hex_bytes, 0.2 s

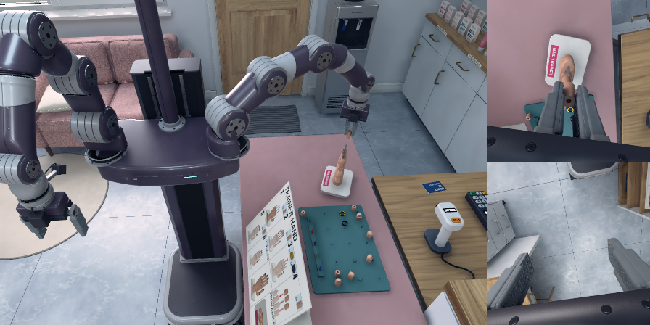R -471 696 473, 0 100 0, 100 0 4, 94. L 391 842 1011, 0 100 -1, 94 0 -34, 16. Base. Camera 1105, -2 70 71, 100 3 0

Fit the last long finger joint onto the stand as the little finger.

8008008008008008000008127FF873800800800FF0800800800
